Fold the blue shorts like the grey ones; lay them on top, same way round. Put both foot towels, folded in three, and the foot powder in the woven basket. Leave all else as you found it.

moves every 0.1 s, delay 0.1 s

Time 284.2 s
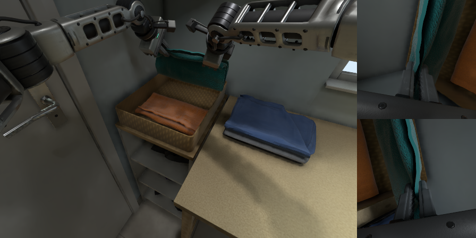C542 R528560390507568573534429562009e564515291 L490560411540570559466571438009e433529316 E512542

R486503508 L486503509502500500500
R492501505 L493501505
hold
R500500500501500500500 L500500500
hold
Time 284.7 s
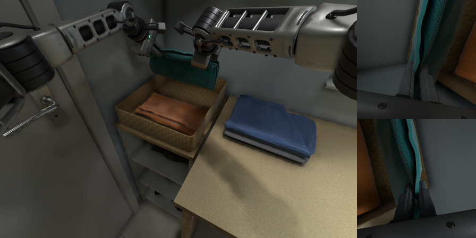C542 R523562393507567574534429561009e558518292 L485562415540569560466572439009e433530316 E512542

hold
hold
hold
R500507500 L500507499
R500515499500500500500 L499516499500500500500
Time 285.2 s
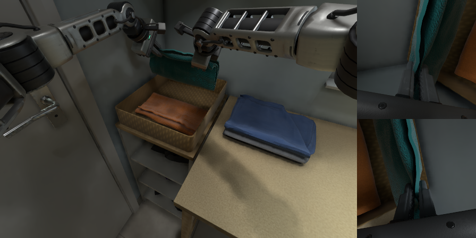C542 R523562393507567574534428561009e558518292 L485563414540569560466572439009e433531316 E512542

R499522498 L499522499499500500500
R499524498499500500500 L499523498
R499525498499500501500 L499524498499500501500
R499525498499500501500 L499525498499500501500
R500525499498500501500 L499525499498500501500
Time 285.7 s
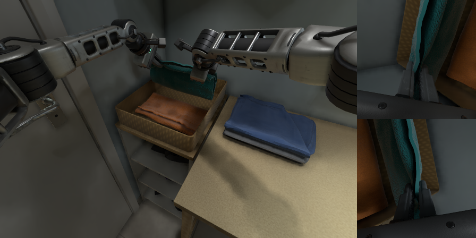C542 R523575392506568573534430563009e559524293 L484575413539571558466570437009e432536316 E512542

R499524499497500502500 L499524499498500501500
R499523499497500502500 L500523499497500502500
R499521498497500502500 L499521498497500502500
R498519496496500502500 L497519495496500503500
R496517493495500503500 L496517493495501503500
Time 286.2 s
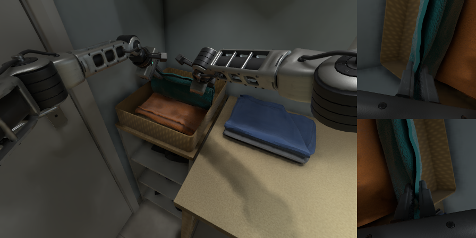C542 R522587391504573568536435567009e557531293 L483587412537576554464565433009e435541316 E512542

R494516489493501504500 L494516490493500504500
R493514487492501504500 L493516487492500504500
R492513485492500504500 L492514485492500505500
R492512485492500504500 L492512485492500505500
R493511485492500505500 L492510485492500504500
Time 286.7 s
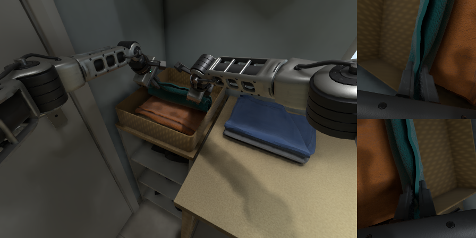C542 R518595383498582557541448575009e558533293 L480596405530585542459552425009e434541316 E512542

R493510485492500505500 L492510485492500504500
R492510485492500504500 L491510485492500504500
R492509485492500504500 L492509484492500504500
R492508484492500504500e502499500 L492508485492500504500
R493507486493500504500 L493507486493500504500e498496500
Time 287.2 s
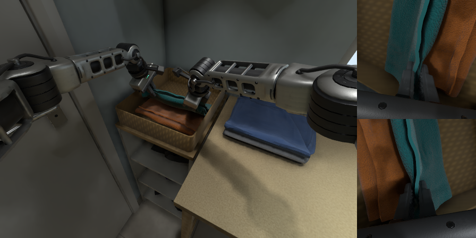C542 R514600376492588547544461581009e560534293 L476600398525592531456540419009e432541315 E512542

R494506488494500503500 L493506488494500503500
R495504490495500502500 L494504490495500503500
R497503494497500501500
hold
L500500500
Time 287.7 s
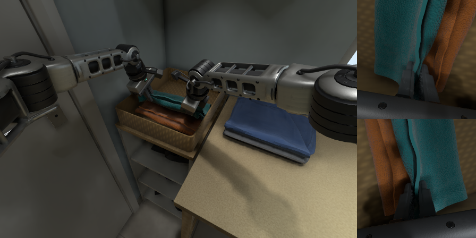C542 R512602372490590541545467583009e560534293 L473602394522594526455533417009e431540315 E512542

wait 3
R499503497497500502500 L498504497497500502500
R497507494494500503500 L497507494494500503500
R496509493493500504500 L496509492493500503500
R495508491494500503510 L495508491494500503510
R495505489495500503508 L494506489495500503508
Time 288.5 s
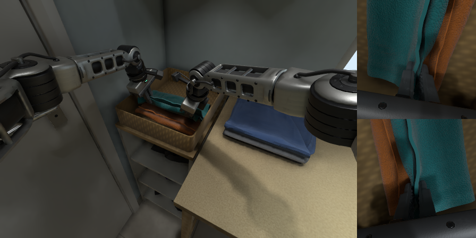C542 R511605370486593535547475585012e559537293 L472605391518596519454525415009e433541316 E512542

R494503488496500502514 L494503487496500502515
R494502487497500501500 L493501486497500502500
R493501486498500501533 L493501487497500501517
R494500489498500501500 L494501489498500501500
R496499493 L496499492
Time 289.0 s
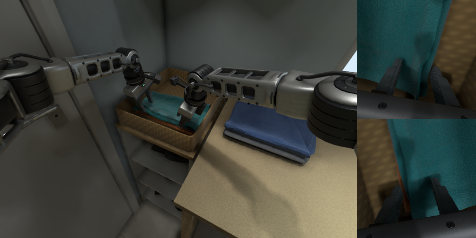C542 R507606363483594529547482586050e561537293 L468607385515598513453518414050e427541314 E512542

R498490497502500499500 L498490497502500499500
R501480501504500498500 L500480502504500498500
R502470504506500497500 L502470504506500497500
R504465505507500497500 L504465505506500496500
R507465502506500497500 L507465503506500496500
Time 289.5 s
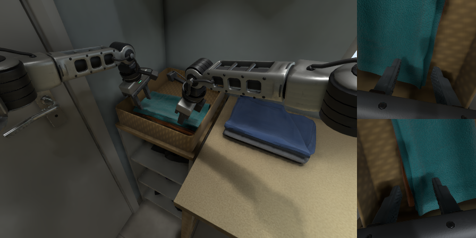C542 R507596363486593535546475585050e564528293 L468597384518597519454525415050e421536312 E512542

R512468499504500497500 L513468499505500497500
R519470495504500498500 L520470495504500498500
R525470492504500498500 L525470492503500498500
R528472490503500498500 L528471489503500499500
R528474490502500498500 L528474489503500499500
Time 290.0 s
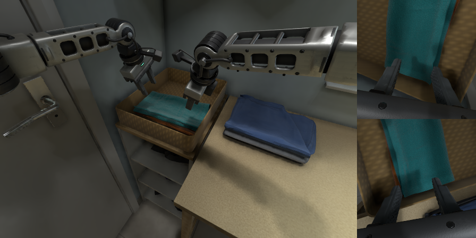C542 R517579361490590543545466582050e576516289 L478580382522594527455534417050e420529312 E512542

R524479491502500499500 L524479491502500499500
R518484493 L519484493502500499500
R510491496501500499500 L511491495
hold
hold
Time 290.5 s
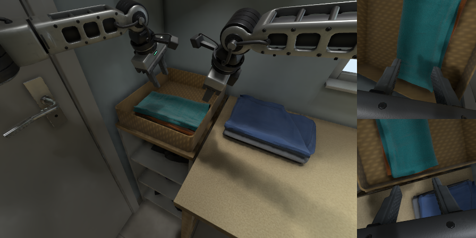C542 R526571357492588546544462581050e584512284 L487571378523592530456538419050e422525313 E512542

hold
hold
hold
B499500498
B495500490
L500500500 B491500479
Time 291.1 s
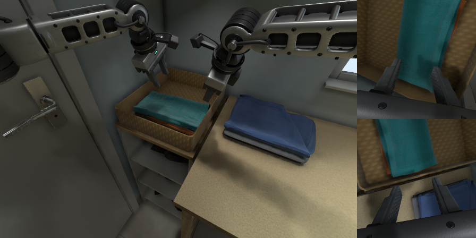C542 R526571357492589546544462581050e584512284 L487572378524593530456537419050e422526312 E512542

R501500499 B486500468
R502500499 L502500500500501500500 B482501457
B478501448
L501499499 B475501440
B471502433
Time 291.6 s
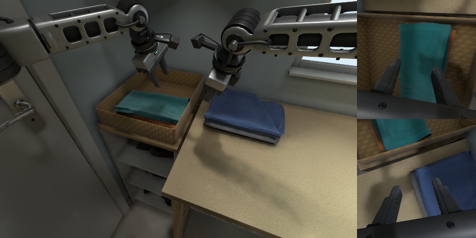C542 R527571357492589546544462581050e584512284 L488572378524593529455537419050e422526313 E512542

L501499500 B469502427
R500499499 B468502423
B467503421
R501500500 B466503420
B466502421
